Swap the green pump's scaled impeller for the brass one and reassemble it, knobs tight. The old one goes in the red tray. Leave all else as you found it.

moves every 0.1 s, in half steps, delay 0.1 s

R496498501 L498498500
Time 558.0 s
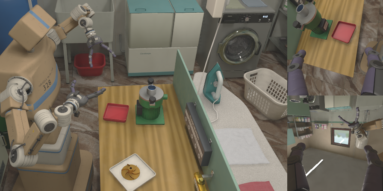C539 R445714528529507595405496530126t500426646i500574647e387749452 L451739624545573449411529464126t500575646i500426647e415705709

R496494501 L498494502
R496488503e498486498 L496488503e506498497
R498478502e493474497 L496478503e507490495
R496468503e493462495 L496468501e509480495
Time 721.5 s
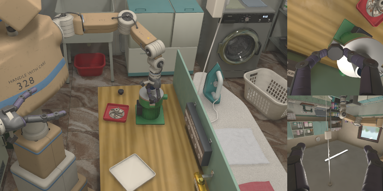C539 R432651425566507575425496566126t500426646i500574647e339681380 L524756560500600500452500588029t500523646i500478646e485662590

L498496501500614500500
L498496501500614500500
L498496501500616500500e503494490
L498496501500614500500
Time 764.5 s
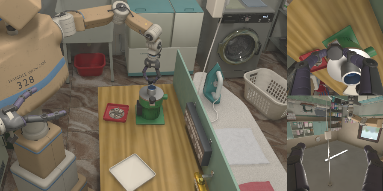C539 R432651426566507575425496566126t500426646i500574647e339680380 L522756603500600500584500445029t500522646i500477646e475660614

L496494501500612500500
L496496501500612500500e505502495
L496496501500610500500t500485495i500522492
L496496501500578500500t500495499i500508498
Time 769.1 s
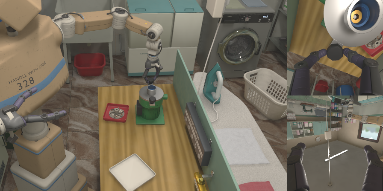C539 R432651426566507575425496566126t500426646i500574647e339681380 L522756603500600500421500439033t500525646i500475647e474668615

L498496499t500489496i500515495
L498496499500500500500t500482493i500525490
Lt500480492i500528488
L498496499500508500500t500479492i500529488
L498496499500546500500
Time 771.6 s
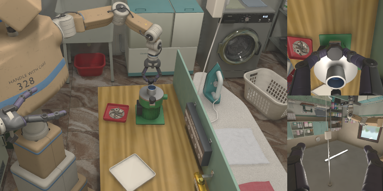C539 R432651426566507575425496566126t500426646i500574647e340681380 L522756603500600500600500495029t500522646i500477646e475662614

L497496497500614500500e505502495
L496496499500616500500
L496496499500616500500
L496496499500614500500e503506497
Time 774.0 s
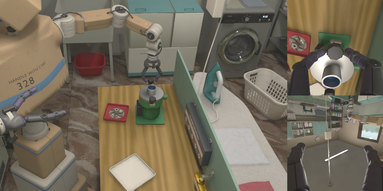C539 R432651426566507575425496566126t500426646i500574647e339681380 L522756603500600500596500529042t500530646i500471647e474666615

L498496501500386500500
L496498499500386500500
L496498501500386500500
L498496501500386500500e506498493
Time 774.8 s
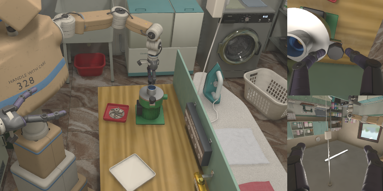C539 R432651426566507575425496566126t500426646i500574647e339681380 L522756603500600500462500593042t500530646i500471647e474668615

L496496501500388500500e501500496
L496496501500386500500
L498496499500384500500e502498494
L498498499500384500500
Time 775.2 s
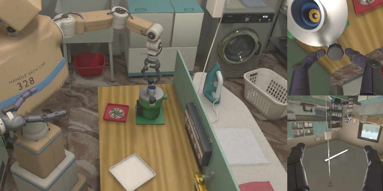C539 R432651426566507575425496566126t500426646i500574647e339681380 L522756603500600500406500534042t500530646i500471647e474668615

L498496499500388500500e500498494
L496496501500392500500t500495500i500505500
L496498499501424498500
L496498501501456498500t500495500i500505500
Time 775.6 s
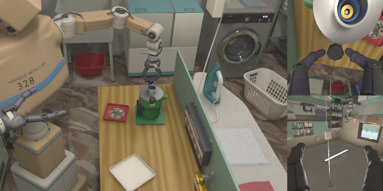C539 R432651426566507575425496566126t500426646i500574647e339680380 L522756603499600500410500455041t500529646i500472647e474668615

L498496499500482500500t500495500i500505500
Lt500498500i500505500
Lt500496499i500506498
Lt500489496i500517494
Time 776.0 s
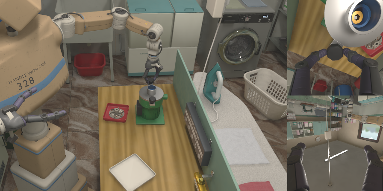C539 R432651426566507575425496566126t500426646i500574647e339681380 L522756603499600500421500438032t500524646i500476647e474668615

L498498499499508498500t500482493i500527489
L496498499499546498500t500480492i500528488
L496496499500588500500t500480492i500528488
L498496499500610500500
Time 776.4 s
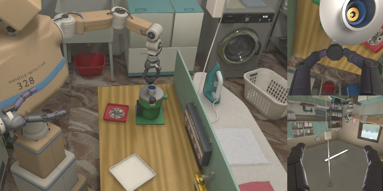C539 R432651426566507575425496566126t500426646i500574647e339681380 L522756603500600500410500457029t500523645i500477646e474668616

L498496499500614500500
L498496499500614500500
L498496499500614500500e504484493
L498496499500614500500
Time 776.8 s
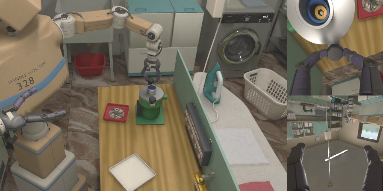C539 R432651426566507575425496566126t500426646i500574647e339681380 L522756603500600500407500538029t500523646i500478646e474667615

L498496499500614500500
L498496499500614500500
L498496499500614500500
L498496499501616498500
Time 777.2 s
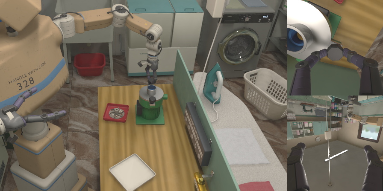C539 R432651426566507575425496566126t500426646i500574647e339681380 L522756603499600500465500594029t500523646i500478646e475665615

L498496499501616498500
L499496498500616500500
L499496498500614500500e507484491
L499496498500616500500
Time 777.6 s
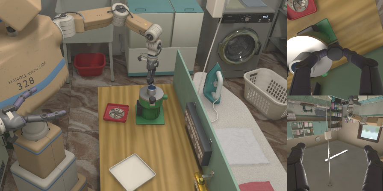C539 R432651426566507575425496566126t500426646i500574647e339681380 L522756603500600500546500589029t500523646i500478646e474664615

L499496498500614500500
L499496498500614500500
L499496498500616500500e504504495
L499496498500614500500
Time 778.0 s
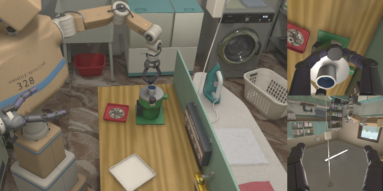C539 R432651426566507575425496566126t500426646i500574647e339681380 L522756603500600500597500526029t500523645i500477646e475661614

L497496497498616499500
L497496497498614499500e502500499
L497496497500614500500
L497496497500614500500e504506495
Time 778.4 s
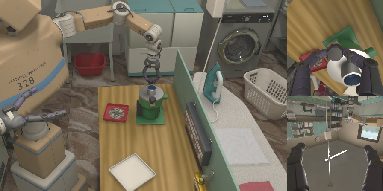C539 R432651426566507575425496566126t500426646i500574647e339681380 L522756603500600500584500446029t500523645i500477646e475661614

L497496497500614500500
L496496499500616500500
L496496499498608499500t500486495i500522492
L496496499498578499500t500495499i500508498
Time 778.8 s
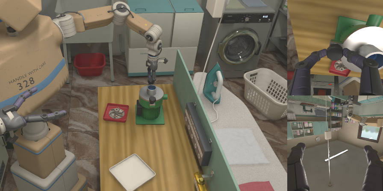C539 R432651426566507575425496566126t500426646i500574647e339681380 L522756603499600500517500401029t500523645i500477646e475661614

L496496499500542500500t500501500i500499500
L496496499500516500500t500503500i500497500
Lt500505500i500496500
hold
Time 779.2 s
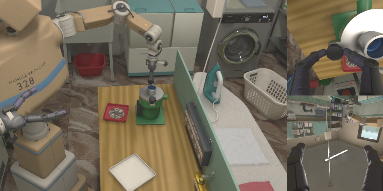C539 R432651426566507575425496566126t500426646i500574647e339681380 L522756603500600500488500401034t500525646i500474646e475660613

Lt500502500
L498496501501494498500t500501500i500499500
L498496501501458498500t500501500i500499500
L496498501500418500500
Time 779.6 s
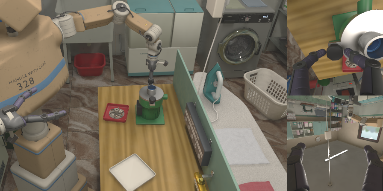C539 R432651426566507575425496566126t500426646i500574647e339681380 L522756603500600500493500400040t500528646i500472647e475660614

L496498501500398500500t500501500i500499500
L498498501500394500500
L498496499500394500500
L498496499500392500500
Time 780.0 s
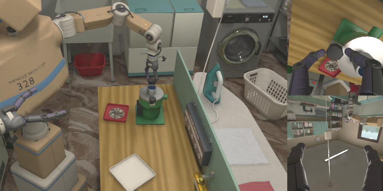C539 R432651426566507575425496566126t500426646i500574647e339681380 L522756603500600500561500421041t500529646i500471647e475662615

L496498499500394500500
L496498501500396500500
L496496499500394500500
L498496499500392500500
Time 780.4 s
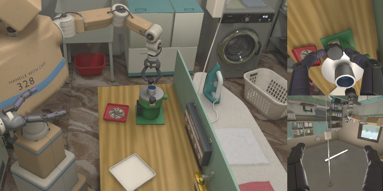C539 R432651426566507575425496566126t500426646i500574647e339681380 L522756603500600500599500486042t500529646i500471647e474664615

L498498501500394500500
L498498501500394500500
L496496501500394500500
L496496499500392500500
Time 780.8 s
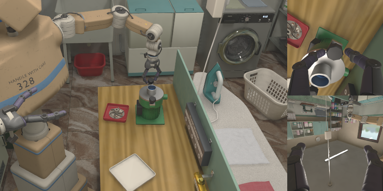C539 R432651426566507575425496566126t500426646i500574647e339681380 L522756603500600500581500559042t500529646i500471647e474666615

L496498499500394500500
L498498499500394500500
L498496499500394500500e504496493
L496496501500394500500
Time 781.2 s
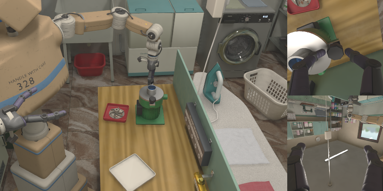C539 R432651426566507575425496566126t500426646i500574647e339681380 L522756603500600500516500599042t500529646i500471647e474668615

L496496499500396500500
L496498501500402500500t500496500i500505500e501502496
L498498501500430500500
L498496499500464500500t500496500i500505500
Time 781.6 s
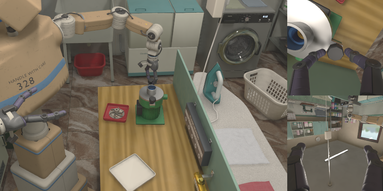C539 R432652426566507575425496566126t500426646i500574647e339681380 L522756603500600500447500584038t500527646i500473647e474668615

L496496499500486500500t500496500i500505500
Lt500501500i500505500
Lt500494498i500509497
Lt500481493i500527488
L496498499500508500500t500469486i500542476
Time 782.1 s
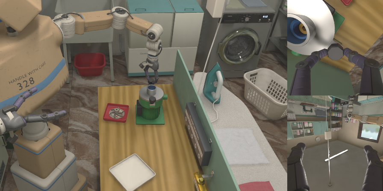C539 R432651426566507575425496566126t500426646i500574647e339681380 L522756603500600500438500579031t500525646i500478646e474668615

L496496499500546500500t500466483i500545472
L498496499498588499500i500546472
L498496499498612499500e504490495
L498496499501616498500
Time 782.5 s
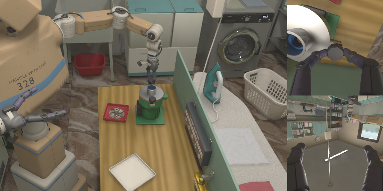C539 R432651426566507575425496566126t500426646i500574647e339681380 L522757603499600500476500597028t500523645i500478646e474668615

L498494499501614498500
L498494499500614500500
L498496499500616500500
L498496499500612500500
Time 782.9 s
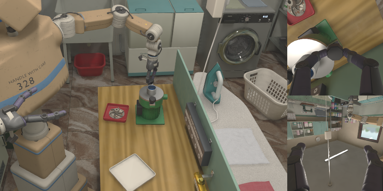C539 R432651426566507575425496566126t500426646i500574647e339681380 L522757603500600500556500583028t500523645i500478646e474666615

L498494499501594498500e503488497
L498494499501580498500
L498496499500570500500
L498496499500566500500
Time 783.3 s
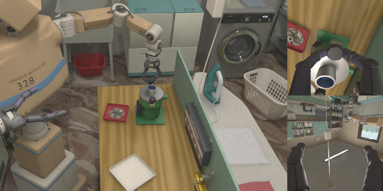C539 R432651426566507575425496566126t500426646i500574647e339681380 L522757603500600500595500532028t500523645i500478646e474664615

L498494499500568500500
L498494499501564498500
L498496499501548498500
L496496499500498500500
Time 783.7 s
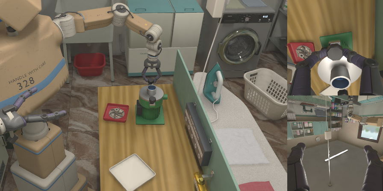C539 R432651426566507575425496566126t500426646i500574647e339681380 L522757603500600500599500487028t500523645i500478646e475663614

hold
hold
hold
hold
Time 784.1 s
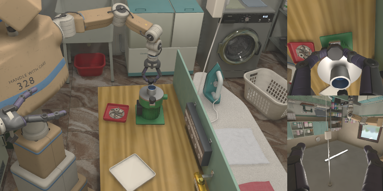C539 R432651426566507575425496566126t500426646i500574647e339681380 L522757603499600500600501492028t500523645i500478646e475663614

L498496499501522498500
L498496499501542498500
L496496499501544498500
L496496499498536499500
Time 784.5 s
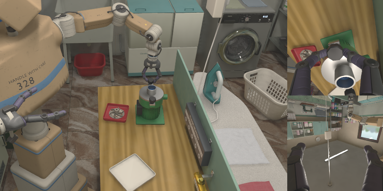C539 R432651426566507575425496566126t500426646i500574647e339681380 L522757603500600500597500474028t500523645i500478646e475663615

L498496499498524499500
L498496499500510500500
hold
hold
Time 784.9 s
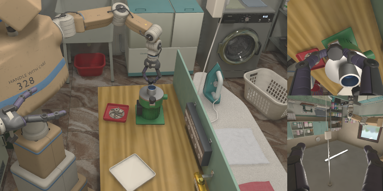C539 R432651426566507575425496566126t500426646i500574647e339681380 L522757603500600500593500463028t500523645i500478646e475663615

Lt500475489i500537481
Lt500491498i500514496
Lt500501500i500499500
Lt500503500i500497500
L496496501t500505500i500496500
Lt500507500i500494500
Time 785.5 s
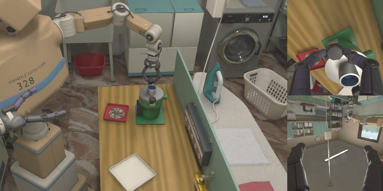C539 R432651426566507575425496566126t500426646i500574647e339681380 L522757603500600500593500462033t500525645i500475646e475663614

Lt500505501
hold
hold
hold
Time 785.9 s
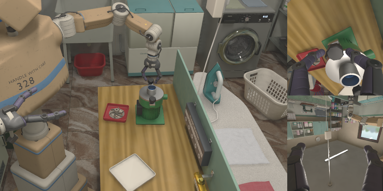C539 R432651426566507575425496566126t500426646i500574647e339681380 L522756603500600500592500462045t500531646i500469646e475663615

L498478499t500507500i500493500
L496454501
L491430502t500506500i500494500
L483418501
L463422504
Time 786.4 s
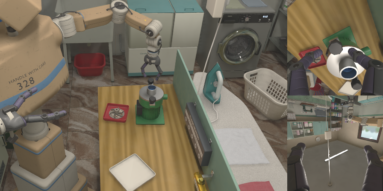C539 R432651426566507575425496566126t500426646i500574647e339681380 L521749603500600500592500462057t500537646i500463646e473660617

L445440509e464478540
L438462512e459480542
L441480510e464484533
L452492507e473488523
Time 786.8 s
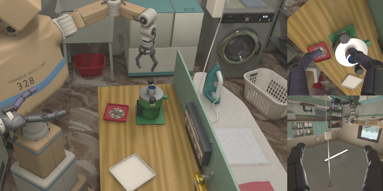C539 R432651426566507575425496566126t500426646i500574647e339681380 L512736604501600500592499462059t500538646i500463646e465655626

L464496502e481498517
L481496501e492500508
Le500496500
hold
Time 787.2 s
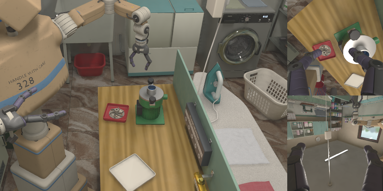C539 R432651426566507575425496566126t500426646i500574647e339681380 L505735605501600500592499462059t500538646i500462646e460655630

hold
hold
hold
hold
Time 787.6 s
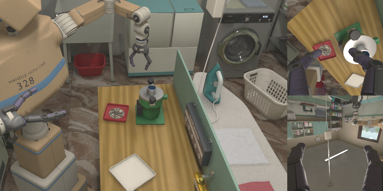C539 R432651426566507575425496566126t500426646i500574647e339681380 L505735605500600500592500462059t500538646i500462646e460654630

hold
hold
hold
hold
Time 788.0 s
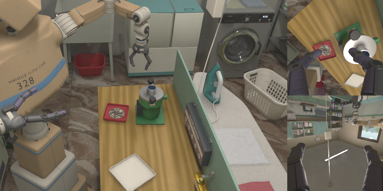C539 R432651426566507575425496566126t500426646i500574647e339681380 L505735605500600500592500462059t500538646i500462646e460654630

hold
hold
hold
hold
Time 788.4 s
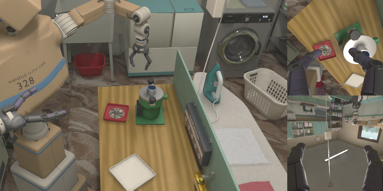C539 R432651426566507575425496566126t500426646i500574647e339681380 L505735605500600500592500462059t500538646i500462646e460654630

done
